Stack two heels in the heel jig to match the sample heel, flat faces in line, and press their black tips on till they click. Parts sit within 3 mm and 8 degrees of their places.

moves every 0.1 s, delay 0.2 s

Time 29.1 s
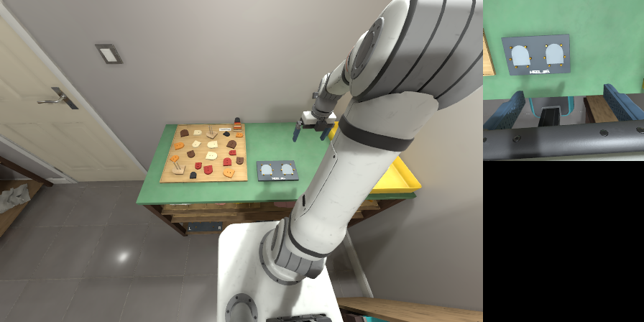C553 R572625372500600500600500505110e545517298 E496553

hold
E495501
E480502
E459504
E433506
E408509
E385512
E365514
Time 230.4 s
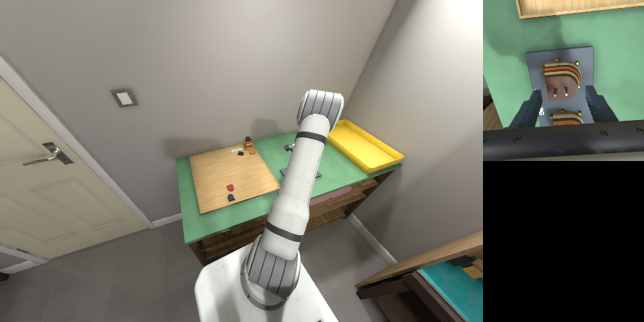C545 R579670412500600500468500595061e550551348 E475545

R475497523500520500500
R470503527500527500500
R468507529500531500500
R468508529500532500500
R468510529500532501500
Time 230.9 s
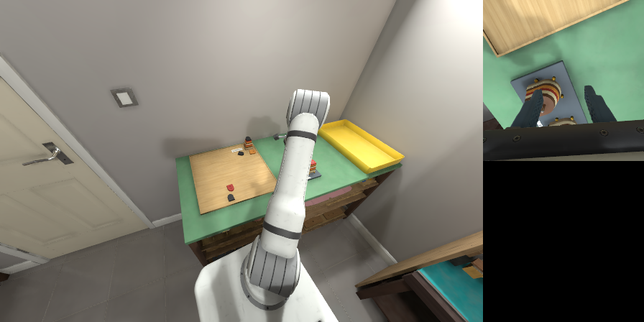C545 R566666424500600500501500600058e543552352 E475545

R468511529501532501500
R468512528500532500500
R468511529500532500500
R468512529501532500500
R468512529501533500500
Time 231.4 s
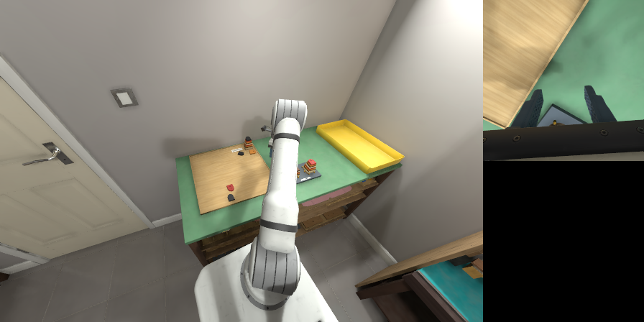C545 R549672439500600499557501582058e535563362 E475545

R468512528500533500500
R468512528500532501500
R469512528501528501500
R471512526501524500500
R475511522500516500500
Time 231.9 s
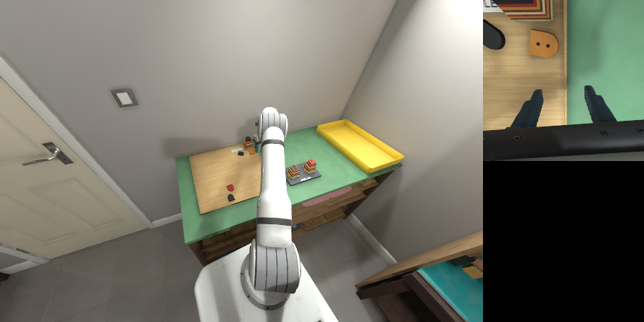C545 R532679455500600499593501536058e526579371 E475545

R480510518500508500500
R487507513501503500500
R491504508
R496502503
R499501501
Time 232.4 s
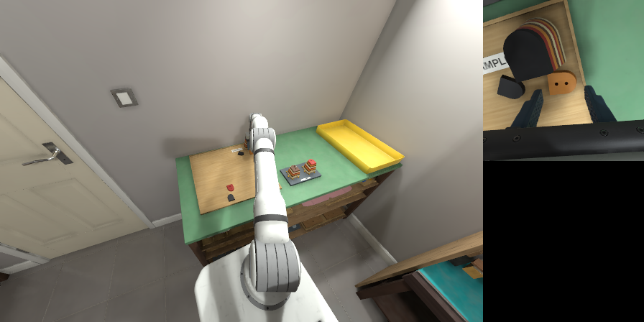C545 R522684465500600500599500516058e520597376 E475545

hold
hold
R502506499500501500496
R503513499
R502517499
R501515499
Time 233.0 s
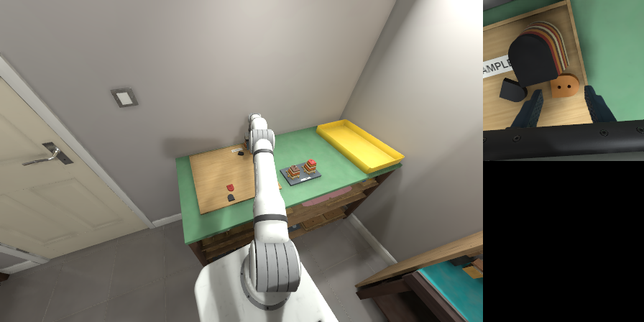C545 R521685466500600500599500515058e519599377 E475545

R500510499
R500506500
R500503500
hold
R500503500500500501488
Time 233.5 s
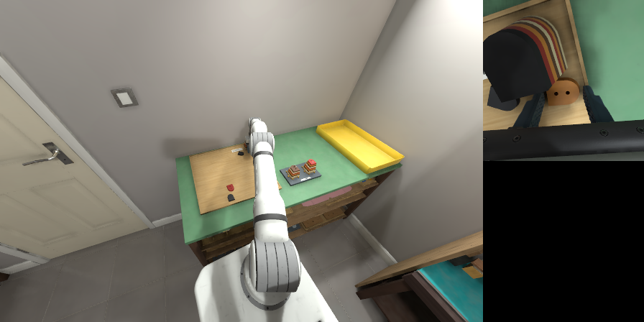C545 R522691465500600500599500515054e520603378 E475545

hold
hold
hold
R497503500500500501493
hold
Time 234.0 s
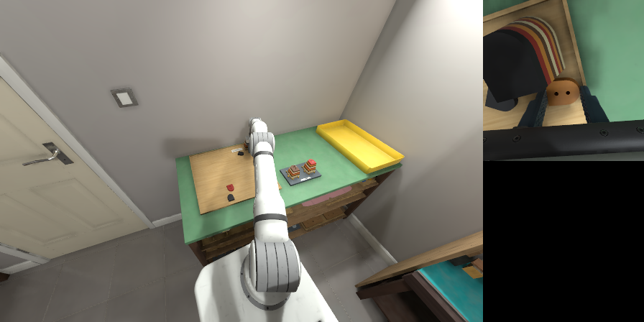C545 R522691465500600500599500515046e520603377 E475545

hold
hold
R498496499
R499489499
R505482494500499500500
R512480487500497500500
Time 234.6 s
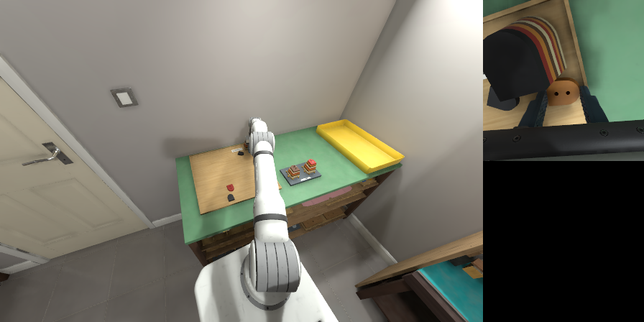C545 R522690465500600500599500515045e520602377 E475545

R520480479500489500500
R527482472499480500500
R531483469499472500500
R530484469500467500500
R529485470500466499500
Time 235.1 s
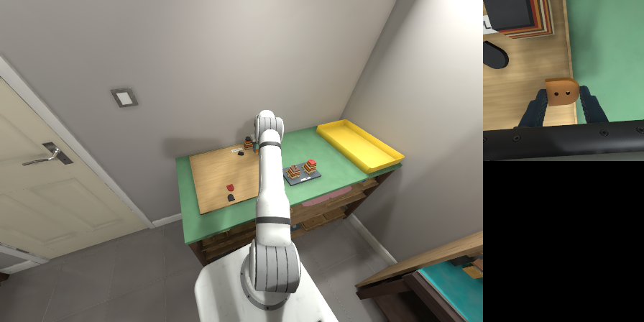C545 R531680455499600500593500536045e524583373 E475545

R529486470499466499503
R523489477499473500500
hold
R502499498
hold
